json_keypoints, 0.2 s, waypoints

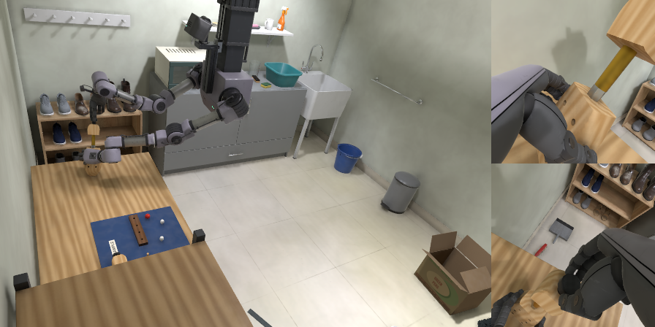R 662 -154 289, 13 40 -91, -1 -91 -40, 26, tips 15 26 124, 22 67 125, 5 67 125, -12 43 56, -28 40 51. L 689 -73 109, -13 -71 -69, -94 32 -15, 75, tips 16 -1 124, 25 -91 126, 5 -91 125, -15 -92 121, -34 -75 112. Base. Camera 877 1581 1200, -49 -69 -54, -86 47 18
{"right": {"points": [646.1, -202.4, 397.6, 662.4, -133.4, 298.0, 662.1, -175.5, 279.4], "thumb": [14.8, 25.6, 124.0], "index": [22.2, 66.8, 125.1], "middle": [5.0, 66.5, 125.0], "ring": [-11.8, 42.7, 55.7], "little": [-27.7, 40.0, 50.6]}, "left": {"points": [704.8, 12.5, 191.8, 644.9, -58.0, 101.8, 734.1, -88.1, 116.3], "thumb": [16.1, -1.0, 124.5], "index": [24.5, -91.0, 125.5], "middle": [5.0, -91.4, 125.0], "ring": [-14.8, -92.0, 121.5], "little": [-33.8, -74.8, 111.7]}, "base": [0.0, 0.0, 0.000]}

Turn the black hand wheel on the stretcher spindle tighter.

{"right": {"points": [646.3, -201.6, 397.9, 662.3, -139.6, 295.2, 662.2, -168.4, 282.6], "thumb": [15.8, 31.6, 123.0], "index": [22.2, 63.8, 124.2], "middle": [5.0, 63.5, 124.0], "ring": [-11.6, 42.4, 56.0], "little": [-27.4, 39.7, 50.8]}, "left": {"points": [705.0, 13.5, 191.7, 651.4, -59.8, 103.4, 727.5, -85.2, 115.6], "thumb": [16.1, -36.8, 120.9], "index": [23.6, -72.4, 124.8], "middle": [5.0, -84.9, 124.6], "ring": [-15.1, -90.9, 121.5], "little": [-32.2, -64.3, 111.7]}, "base": [0.1, 0.0, 0.000]}
